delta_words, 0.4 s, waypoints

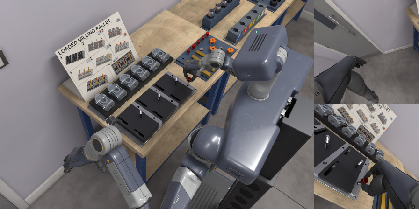R 204 1134 997, 1 100 0, -77 1 64, 5, tips 15 33 124, 15 61 125, 6 45 62, -10 43 56, -22 42 51. L -211 943 413, 7 99 -13, 97 -10 -24, 96, tips 15 12 123, 21 -106 124, 4 -106 125, -13 -107 122, -28 -104 102. Base. Camera 1215, 3 81 59, 100 -3 0

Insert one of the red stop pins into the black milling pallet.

R left 2 down 13 close 5t501514496i502487496m500500500r500499500l500500501 L right 0 B500500500
